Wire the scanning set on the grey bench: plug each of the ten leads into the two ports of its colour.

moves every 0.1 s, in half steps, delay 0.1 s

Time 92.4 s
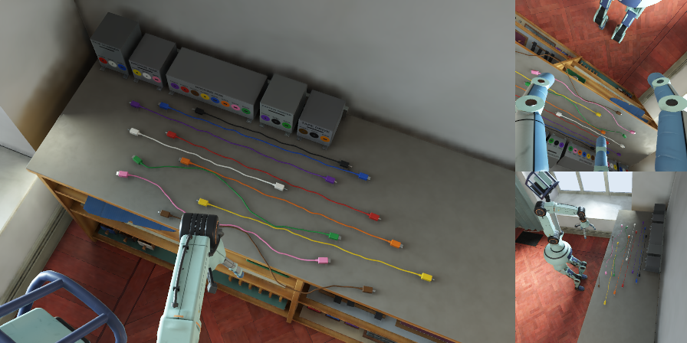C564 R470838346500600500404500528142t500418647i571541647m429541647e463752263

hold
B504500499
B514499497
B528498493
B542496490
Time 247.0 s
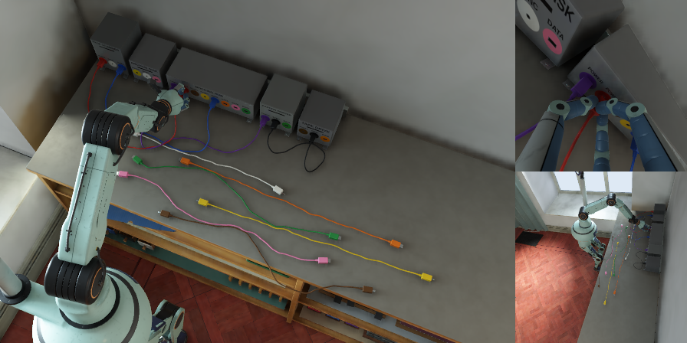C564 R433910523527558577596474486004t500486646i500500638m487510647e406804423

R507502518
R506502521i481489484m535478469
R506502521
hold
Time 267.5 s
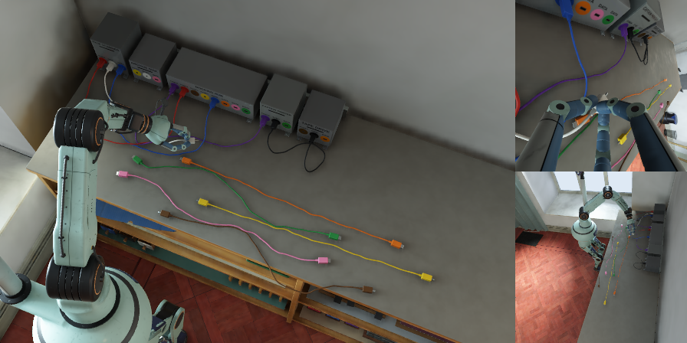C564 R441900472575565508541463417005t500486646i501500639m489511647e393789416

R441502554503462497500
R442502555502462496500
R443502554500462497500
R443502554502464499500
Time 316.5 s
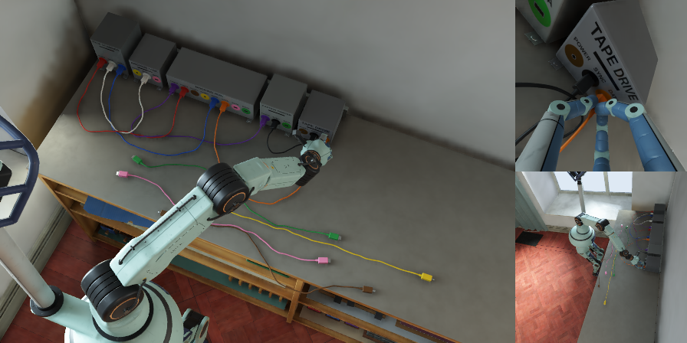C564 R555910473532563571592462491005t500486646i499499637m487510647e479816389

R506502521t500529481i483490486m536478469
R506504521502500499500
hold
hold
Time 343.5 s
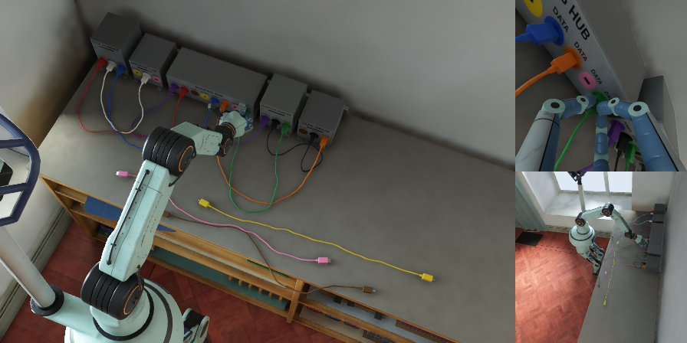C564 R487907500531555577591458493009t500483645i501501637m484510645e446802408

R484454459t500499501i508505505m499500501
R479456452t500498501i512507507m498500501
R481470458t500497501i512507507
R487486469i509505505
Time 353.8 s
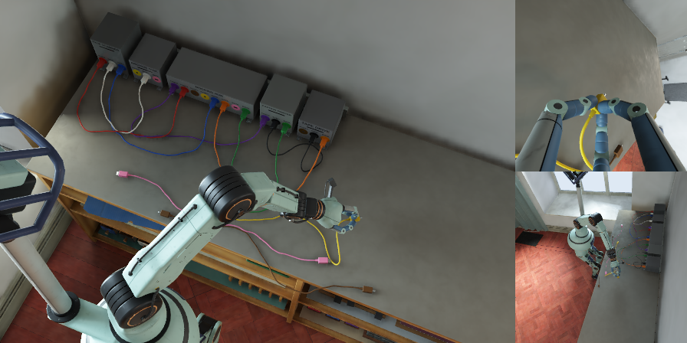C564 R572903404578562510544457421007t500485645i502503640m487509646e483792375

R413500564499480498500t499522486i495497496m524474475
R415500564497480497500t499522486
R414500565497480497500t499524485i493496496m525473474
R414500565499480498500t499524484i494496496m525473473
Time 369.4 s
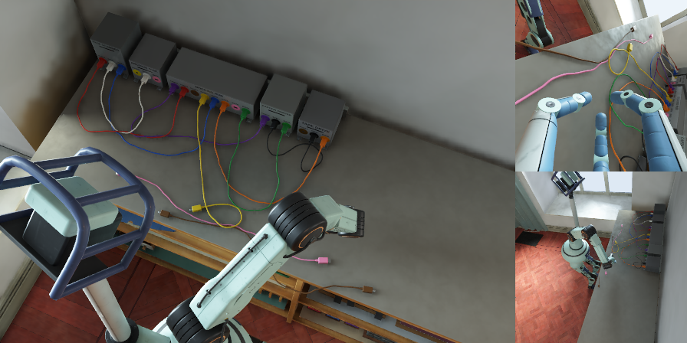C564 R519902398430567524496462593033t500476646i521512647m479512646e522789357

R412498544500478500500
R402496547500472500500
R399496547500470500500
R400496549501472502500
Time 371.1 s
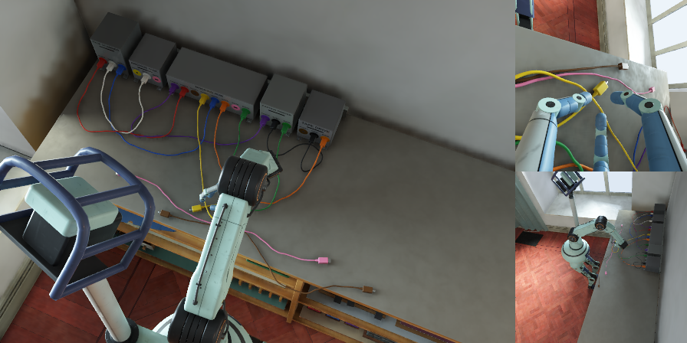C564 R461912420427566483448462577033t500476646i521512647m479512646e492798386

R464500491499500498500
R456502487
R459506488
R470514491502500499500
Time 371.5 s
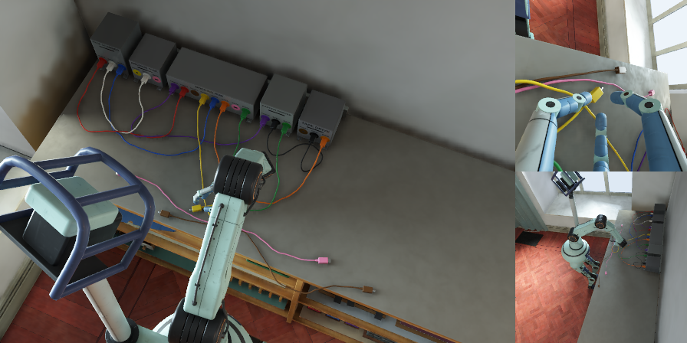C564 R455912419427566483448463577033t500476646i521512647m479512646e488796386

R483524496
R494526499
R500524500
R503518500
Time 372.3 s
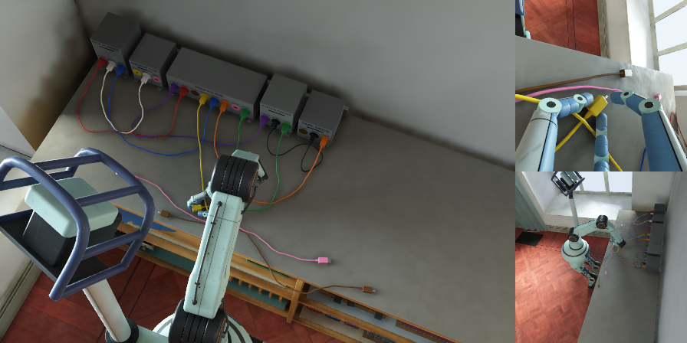C564 R451918417428567483448463577032t500478645i521512647m479513646e487800389

Rt500509501
Rt500503500i495497499m507495500
Rt500511495i485491492m515490492
Rt500521489i476486483m526483482
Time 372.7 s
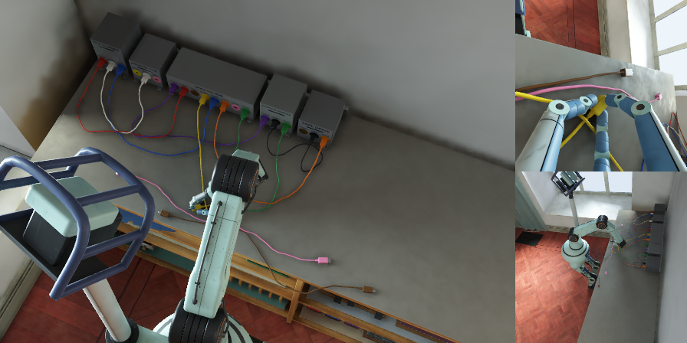C564 R452919418428567483448463577017t500485647i513507647m485511648e487800389

Rt500525486i474485480m529481477
Rt500518491i486492490m522484484
Rt500516491i488493492m521484485
Rt500517490i488493492m522483484
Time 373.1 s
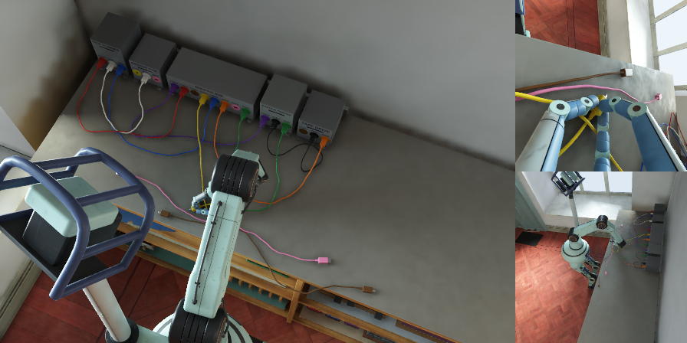C564 R451919418428567483448463577007t500487646i504502641m487511647e487800389

Rt500519490i487492492m523483483
Rt500518490i487493492
Ri488493492m522484484
hold
Rt500517491i489494493m521484485
hold
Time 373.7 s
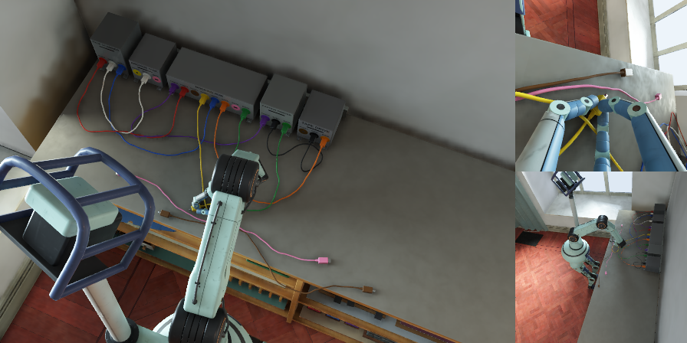C564 R451919418428567483448463577007t500487646i504502641m487511647e487800389

hold
Rt500516491i490495494m521485486
Rm520485486
hold
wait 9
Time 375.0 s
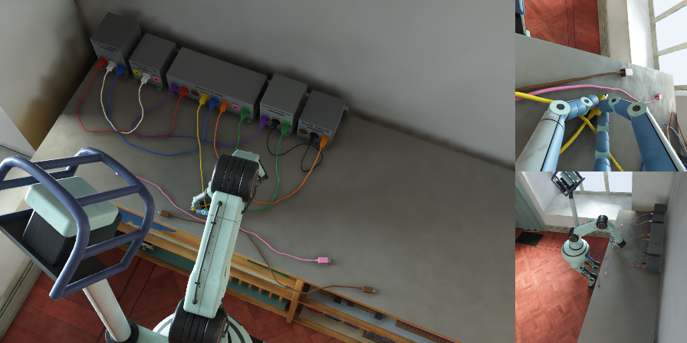C564 R451919418428567483448463577007t500486646i504502641m487511647e487800389

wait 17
R496496498t500519490i487493492m524483483
R490486498t500527482i478488482m533478471
R485472497500504500500t500526484i480489484m531479474
R477458498501510502500t500521488i486492490m526482480
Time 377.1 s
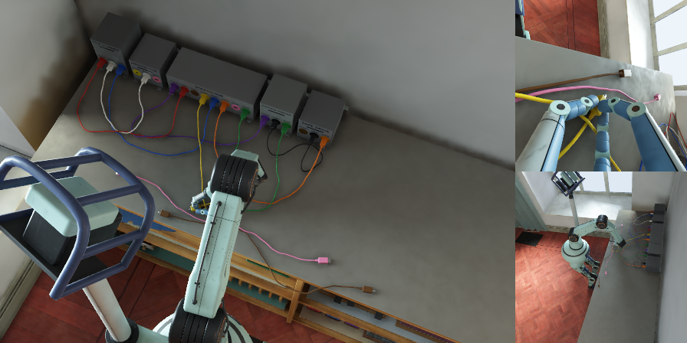C564 R450918417428567483448463577006t500487646i502501640m487511647e486799388

R471450509500522503500
R465448524501530504500
R468458540501534504500
R471470553501536504500
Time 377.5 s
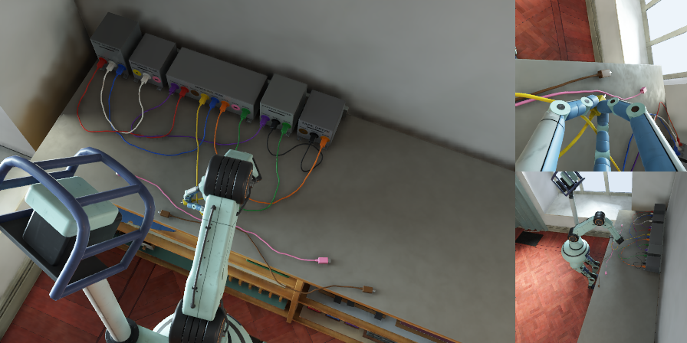C564 R444908420425566494460462583006t500487646i502501640m487511647e483790383

R476480562501536507500t500522487i485491489m528481479
R477484566502536506500
R479488566501536504500t500525485i482490486m531479475
R478490565501536504500t500527482i480488482m533477471
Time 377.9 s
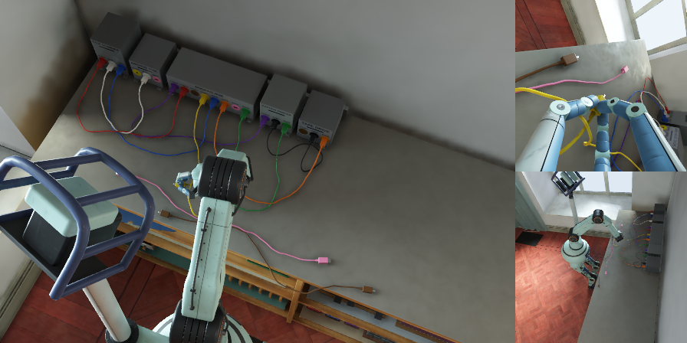C564 R439903433424563514484461591006t500487646i502501640m487511647e480787382

R478490565502536506500t500528481i478487480m535477469
R478490565504536505500
R478490562503536503500
R479490559501532504500
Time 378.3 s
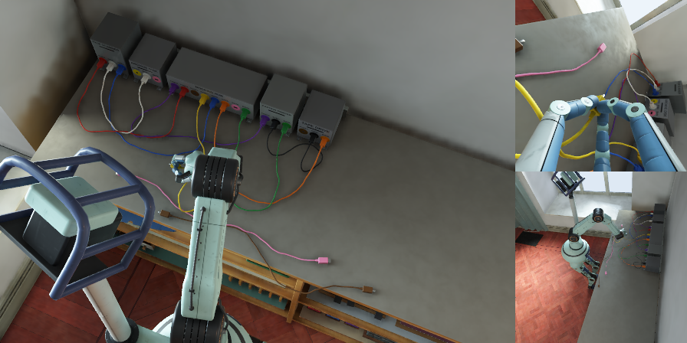C564 R434900448428561535510460591005t500487646i501501640m487511647e476787383

R483492545501524504500
R490496532501516502500
R496498517t500526483i481489483m532478472
Rt500521488i487492490m526482480
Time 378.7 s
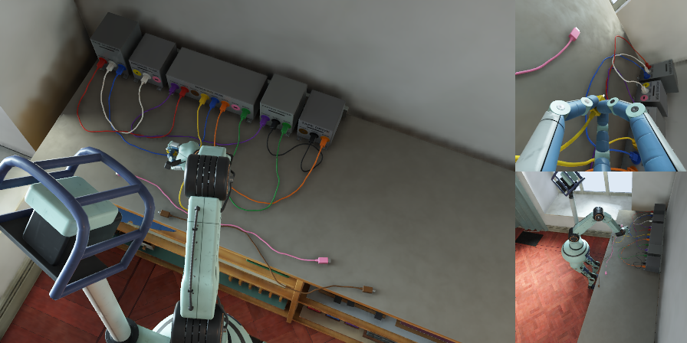C564 R431899458435559548527460587005t500487646i501501640m487511647e472788383

hold
hold
hold
B500504500
B500510500
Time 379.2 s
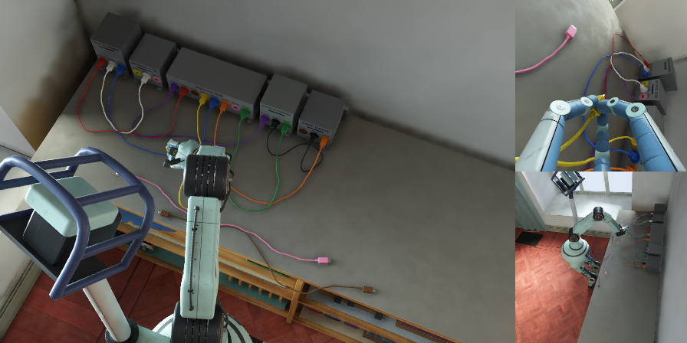C564 R431899459435559548528460587006t500487646i501501640m487511647e471788383

B500515500
B500520500
B500524500
B501528500
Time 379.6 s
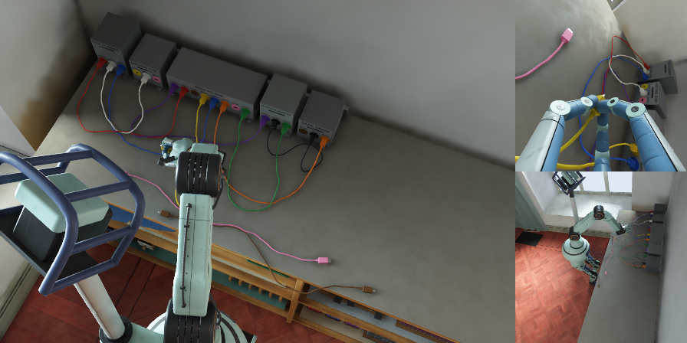C564 R425899461435559548528460587006t500487646i501501640m487511647e466788386

B501531500
B500533500
B500535500
B500536499
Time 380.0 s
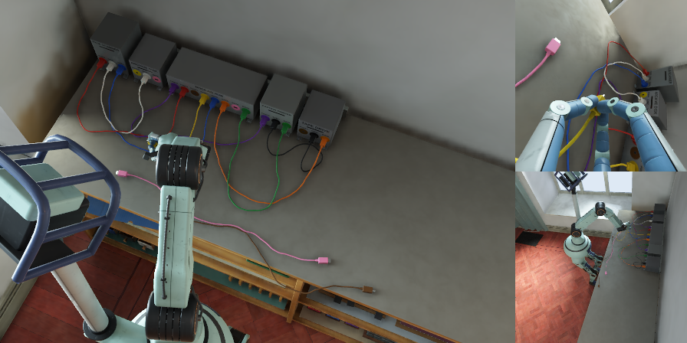C564 R413899466435559548528460587006t500487646i501501640m487511647e454788390

B501537499
B501537500
B500536500
B500535500
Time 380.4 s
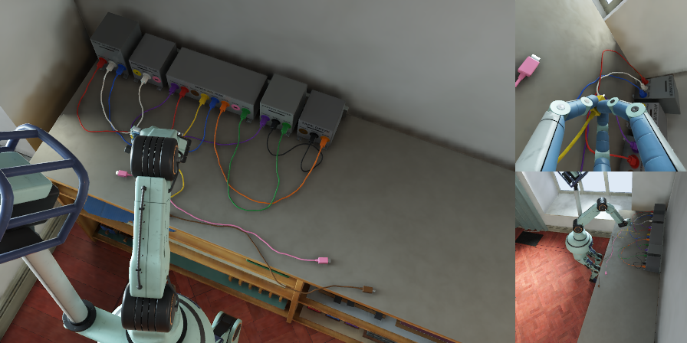C564 R398899472435559548528460587006t500487646i501501640m487511647e439788396

B500532500
B501528500
B501525500
B500521500
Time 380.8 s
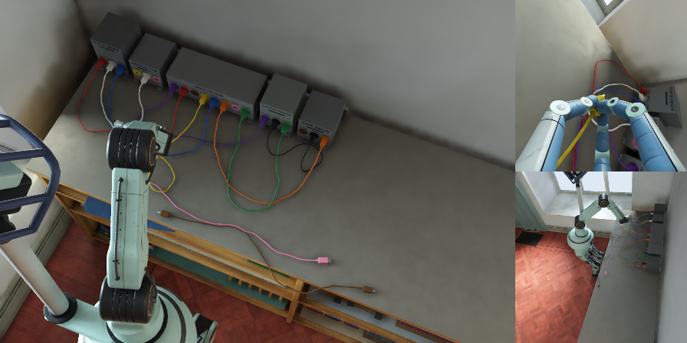C564 R385899477435559548528460587006t500487646i501501640m487511647e426788402

B500517500
B500512500
B500506500
hold
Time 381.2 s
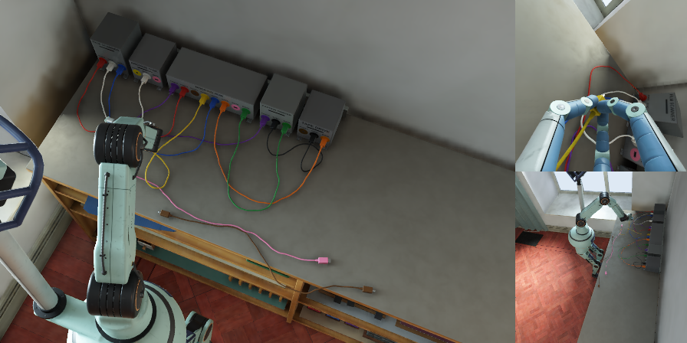C564 R378899480435559548528460587006t500487646i501501640m487511647e419788404

hold
hold
hold
hold
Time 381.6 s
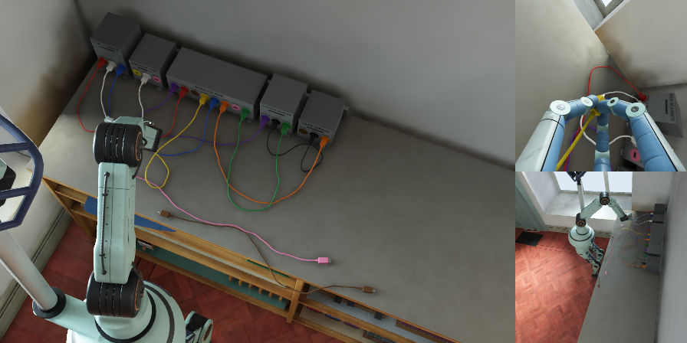C564 R378899480435559548528460587006t500487646i501501640m487511647e419788405

R501500507
R502502519500502500500
R504502533500508500500
R503502544500516497500
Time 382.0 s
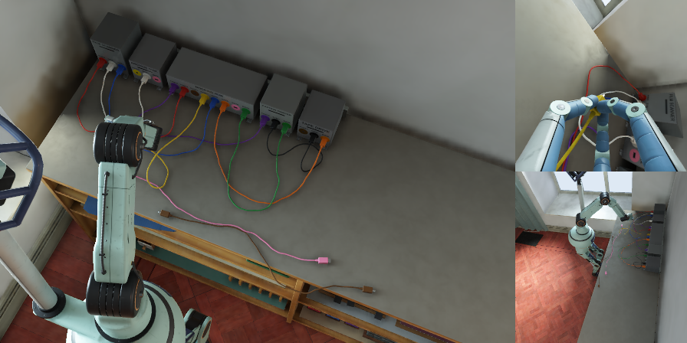C564 R378899482435559549529460587006t500487646i501501640m487511647e419788405

R501502546502526496500
R502502543503534495500t500523487i485491489m527481479
R502502543502538493500t500525484i482490485m530479475
R502502543502540493500t500528481i480488482m533477471
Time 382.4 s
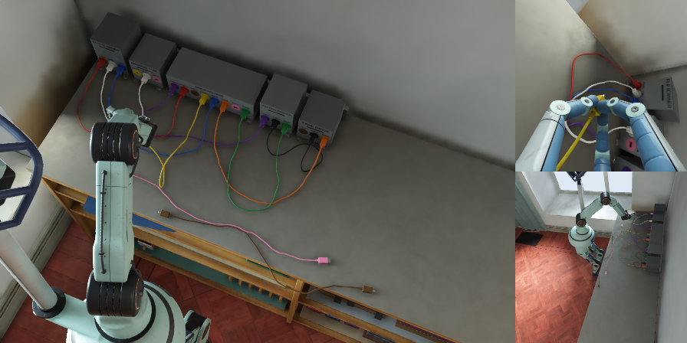C564 R379899492446560559542458580005t500487646i501501640m487511647e415790406

R501504538502538493500t500529480i479487480m534477469
R501504538502538493500
R501502538502536496500t500528481
R501502536502534496500
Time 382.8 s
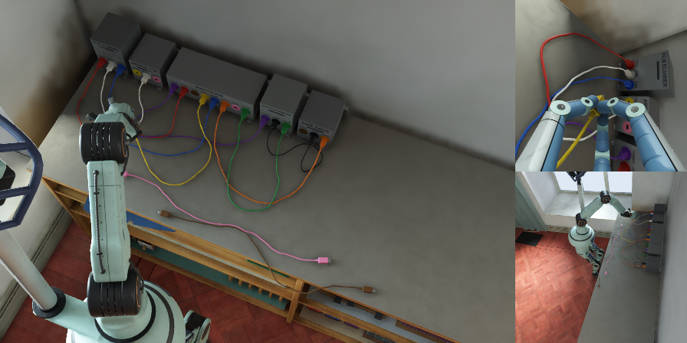C564 R380900501468561572561454565005t500487646i501501640m487511647e408791407

R501502536502532496500
R501502533501530494500
R501502533502530493500
R498502533503530495500
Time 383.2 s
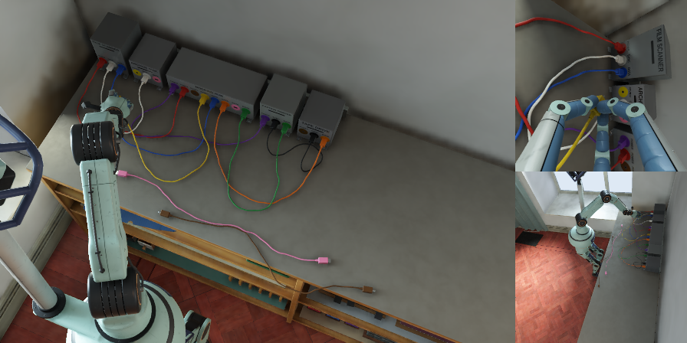C564 R381901509488561578573452549005t500487646i501501640m487511647e402794409

R500502534502530496500
R502506534502532496500
R503508539503536495500t500526483i481489484m532478473
R503510541502538493500t500528481i479487481m534477470
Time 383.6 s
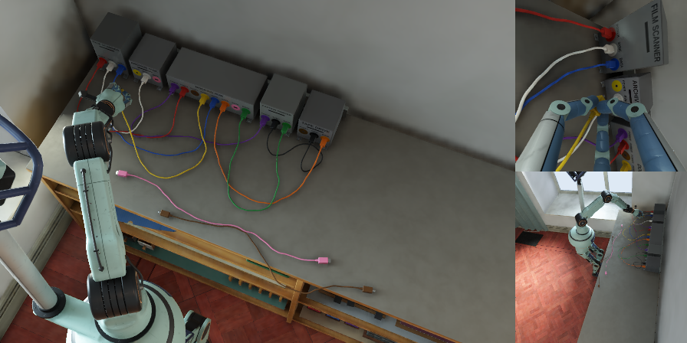C564 R382901517508560579580448531005t500487646i501501640m487511647e395800411

R503512541501538494500
R505516540502536496500
R509524542502530496500t500526483i481489484m532478473
R512530542502524496500t500528481i479487481m534477470
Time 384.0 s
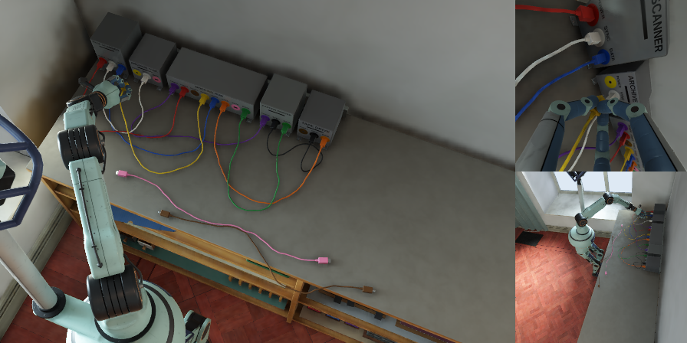C564 R383904526532559574583445508005t500487646i501501640m487511647e388813416

R510526531
R507518518502504499500
R504508507t500526483i481489484m532478473
Rt500521488i487492490m526482481
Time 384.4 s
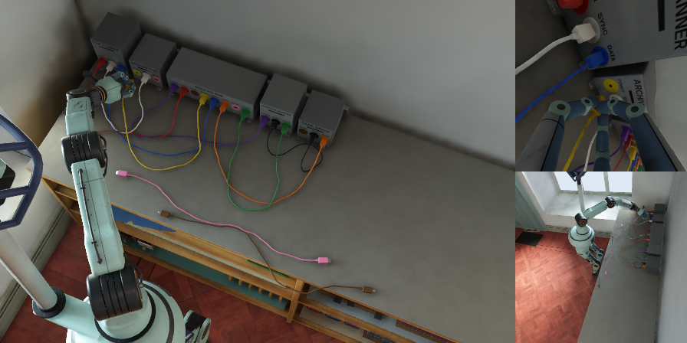C564 R385909532541558570582443499005t500487646i501501640m487511647e385827419

R500500500
hold
R501500502
R502500509509500498500
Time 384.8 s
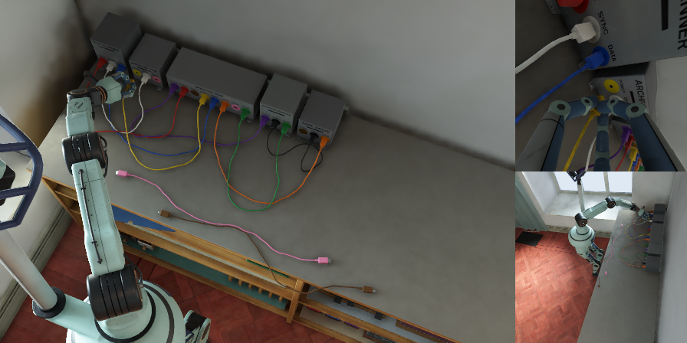C564 R385910533541558571582443498005t500487646i501501640m487511647e385827419

R506502516515498496500
R508504519517498496500
R508502519516500497500
R506502513510500497500
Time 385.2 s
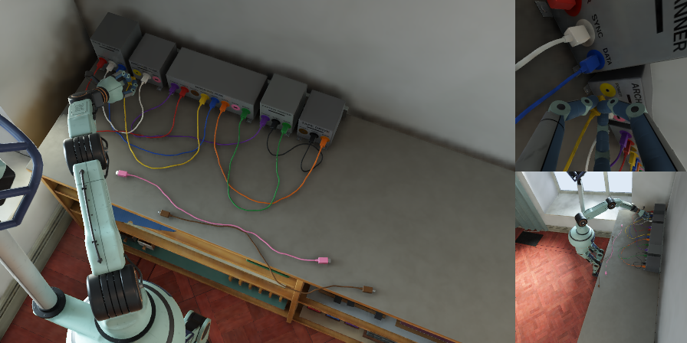C564 R387910536542550576581442494005t500487646i501501640m487511647e385831420

R503502510
R505502509
R506504508
R504502507
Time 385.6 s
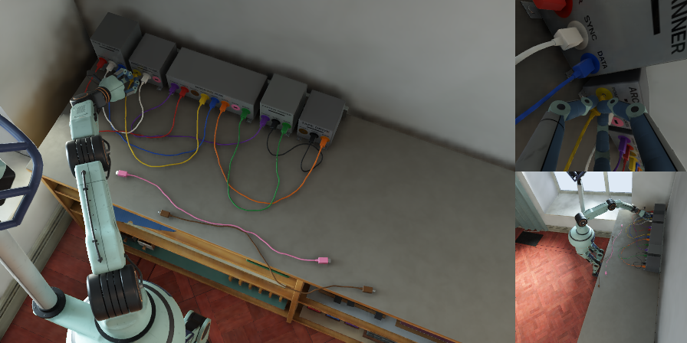C564 R388910538542546578580441491005t500487646i501501640m487511647e386834421

R501500507
Rt500524485i484490487m529480477
Rt500526483i481489484m532478473
Rt500529480i479487481m534477469
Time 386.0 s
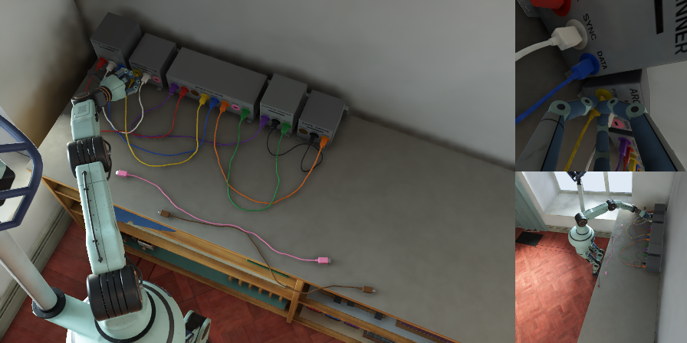C564 R388911539542546578580441491005t500487646i501501640m487511647e386836421

hold
R501500504t500528481
R504500507
R506500511
R506502513
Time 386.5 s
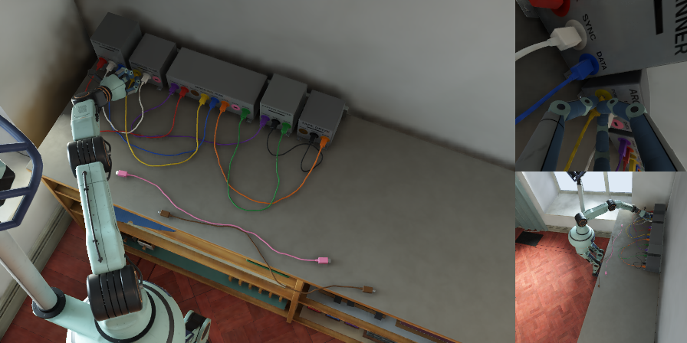C564 R388910540542546578580441491005t500487646i501501640m487511647e386836421

R507502515
R508502516
R508504519
R511504522
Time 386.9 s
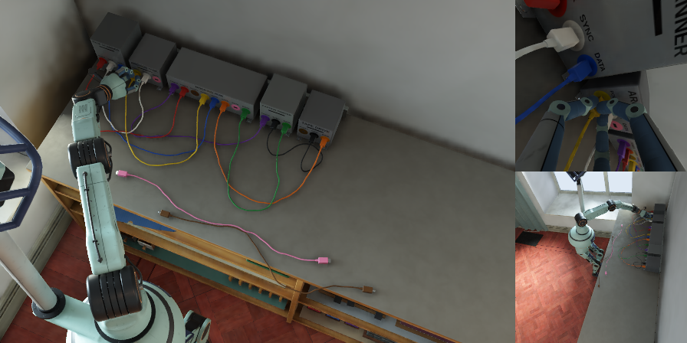C564 R388910541542547578580441491004t500487646i500501639m487510647e386837421

R509504521
hold
hold
R504502507t500522487i485491487m528482479
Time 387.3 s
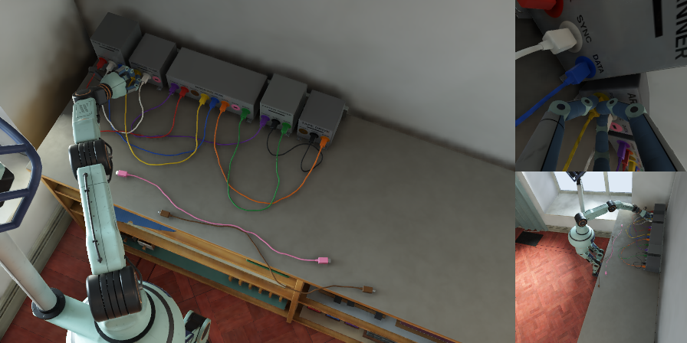C564 R389910541543547577580441491004t500487646i500500639m486510647e386840421

R499500498t500508496i494497496m511493495
R499500498t500499500i501500500m499500500
R499498498t500497500i502501500m497501500
R497490497t500496499i504503500m496502499
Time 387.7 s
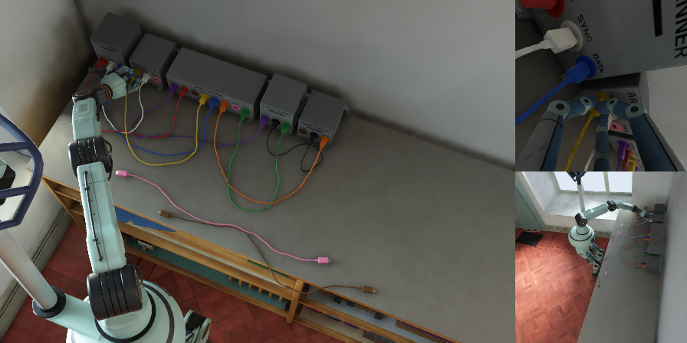C564 R389910541543546578580441491007t500485647i501501640m485511648e386837421

R497478490t500494499i511507504m495501499
R490460472498496501500t500495500i513507505
R483446454497492500500t500494501i514508506m496501500
R490452441497480500500i511506504m498500500
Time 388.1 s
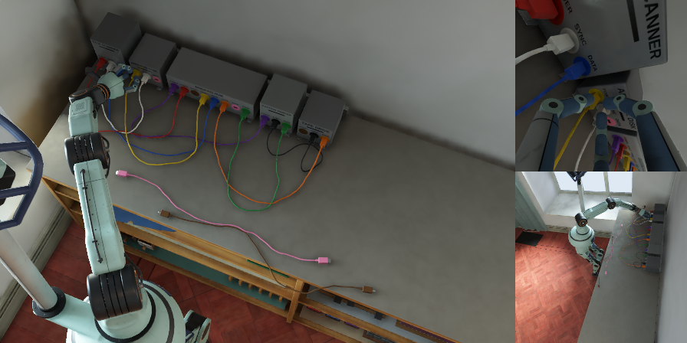C564 R387904537541547579581441493023t500479646i512507643m480512647e386830420

R502470433493470501500
R511484431491466502500
R515494430491464502500i502501500
R518502431490462500500
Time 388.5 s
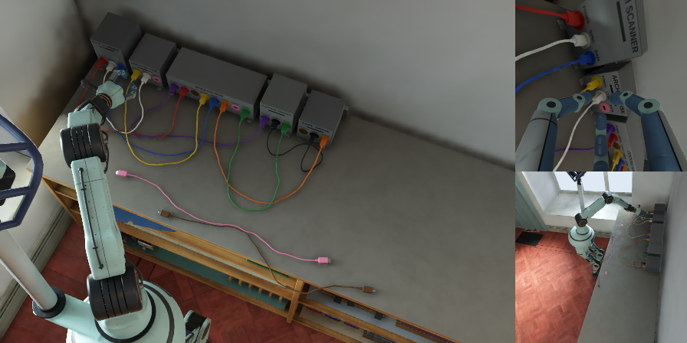C564 R386898523522550584580442513033t500475647i520512646m479512647e391806414

R519504432492464499500i501500500
R522504435493464501500
R520504437491464502500
R520504437491464502500
